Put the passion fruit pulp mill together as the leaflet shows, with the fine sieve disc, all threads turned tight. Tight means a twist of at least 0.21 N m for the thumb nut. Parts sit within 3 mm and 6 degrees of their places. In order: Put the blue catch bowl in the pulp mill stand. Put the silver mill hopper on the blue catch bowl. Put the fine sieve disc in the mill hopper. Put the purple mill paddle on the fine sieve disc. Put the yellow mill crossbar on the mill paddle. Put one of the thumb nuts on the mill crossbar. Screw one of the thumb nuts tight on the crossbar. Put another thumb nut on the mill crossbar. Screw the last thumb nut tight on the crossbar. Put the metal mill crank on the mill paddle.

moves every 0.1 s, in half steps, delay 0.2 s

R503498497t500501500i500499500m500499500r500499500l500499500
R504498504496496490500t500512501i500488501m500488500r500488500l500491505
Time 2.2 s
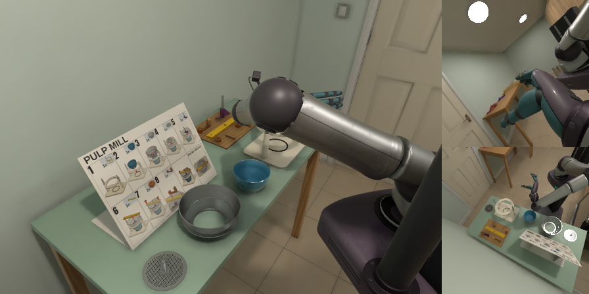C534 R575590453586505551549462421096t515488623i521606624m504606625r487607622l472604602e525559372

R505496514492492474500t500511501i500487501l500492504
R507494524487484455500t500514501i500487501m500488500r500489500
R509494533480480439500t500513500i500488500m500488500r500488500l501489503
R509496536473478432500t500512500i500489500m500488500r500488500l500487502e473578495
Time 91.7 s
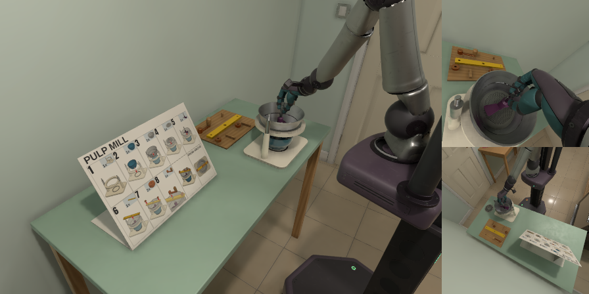C534 R563632517484597516470480593012t515531624i524559626m506558625r490540566l479539559e592516434

Rt500504500
Rt500503499i500496499m500498499
Rt501507497i499494498m500496498r500501498l500500498
Rt501508497i499493498m500495498r500500497l501500497
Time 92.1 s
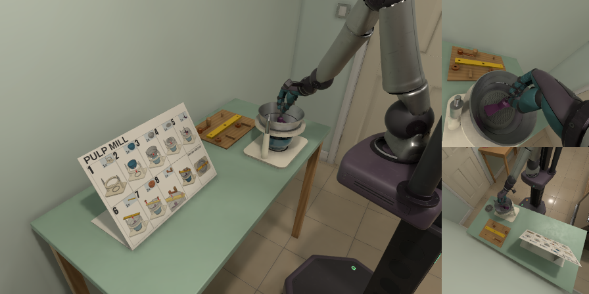C534 R563632517484597516470480593007t515536624i524558626m506557625r490540566l479539559e592516434

Rt501509497
Rr500500497l501501498
Rm500497499r500500497l500500498
Rt501507498i499496499m500498499l500500498
Rt501505499i499497499m500499500r500500497l500500498
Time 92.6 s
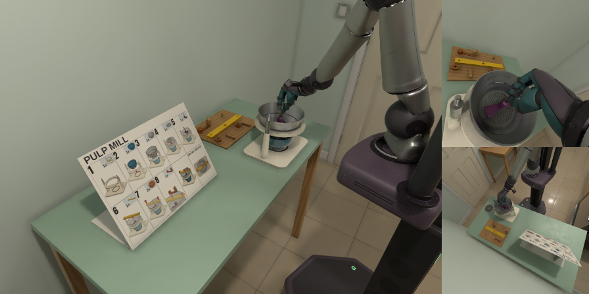C534 R563632517484597516470480593004t515537623i524556625m506555624r490540562l479540556e592516434

Rl500501498
R503498497t501504499r500501498l500501498
R501498496i499497499
Rt500503499r500502499
R501500496t500502499i500498499m500499499r500501500l500500501
Rr500501501
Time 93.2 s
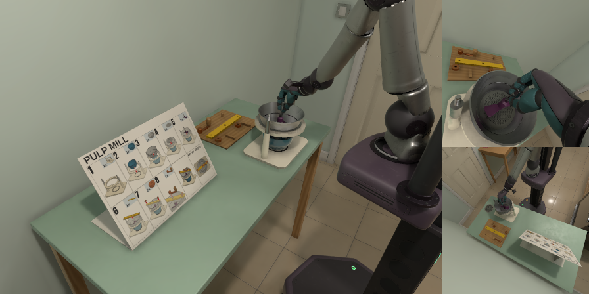C534 R563632517484597516470480593004t515536624i524557625m506555625r490541559l478541553e592516434

hold
Rt501504499
Rt501506498i499497499m500498499
Rr499500499l500500499
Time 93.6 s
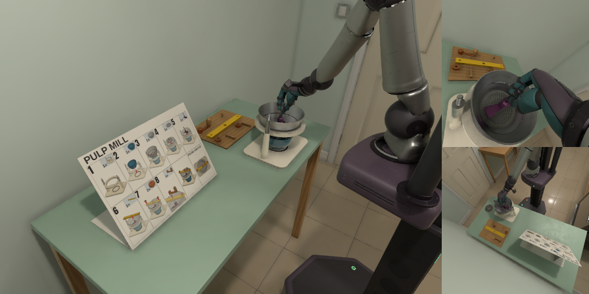C534 R563632517484597516470480593005t515536624i524557625m506555624r490542559l478541554e592516433

Ri499496499r499500498
Rt500503500i500498500m500499500r500500499
Rt500499500i501500500m500500501r501500501l500500501
Rt500497500i500502500m500502500
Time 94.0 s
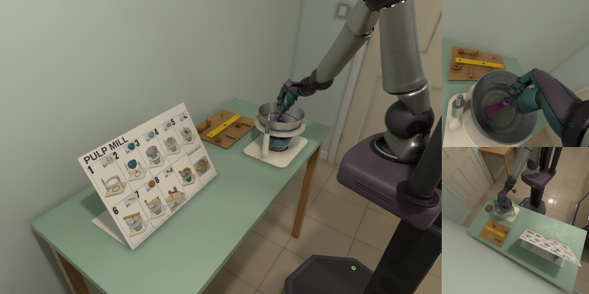C534 R563632517484597516470480593004t515537623i524557625m506555624r490542558l478541553e592516433

Rt500495500i500504500m500504500r500500501
Rt500492501i500509500m500510500r500500502l500500501
Rt500494501i499508500m500510501r500498503l501498503
Ri499505500r500498503l501499504
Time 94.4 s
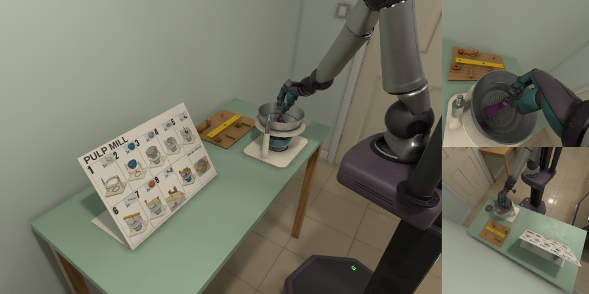C534 R563632517484597516470480593009t515534623i524559625m506557625r491542559l478541554e592516433

R503498500m500502500r500498503
Rt500499500r500500502l500500502
Rr500500502l500500502
hold
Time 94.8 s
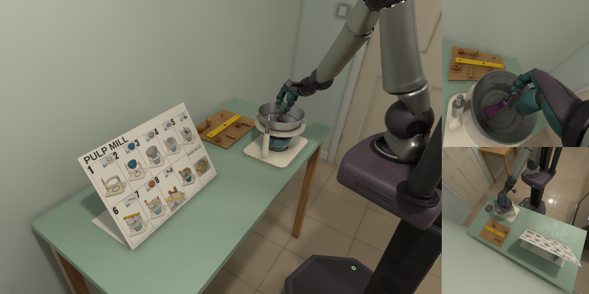C534 R563632517484597516470480593023t515528624i524566625m506566625r491540564l479540558e592516433

Rr499500502
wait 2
R503474500t500489500i500511500m500511500
R501450499
R494428500m500509500
R483430500500496497500
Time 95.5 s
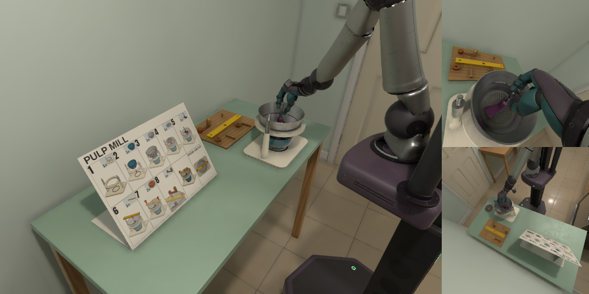C534 R563631517484597516470480593034t515523625i524572626m506571625r490540566l478540559e595515432

R443458505505486485500
R407494507506476472500t500499500
R375522512506468463500
R364532517505464462500
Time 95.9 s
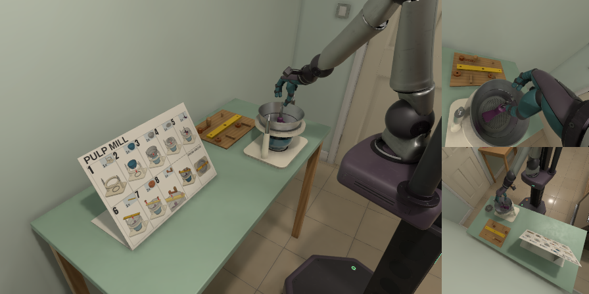C534 R560621517485598516467480592045t515517624i524577625m506577625r490540566l478540559e601512428

R364528526502464465500
R366522534501464469500
R373514550495466477500
R383508569489468486500
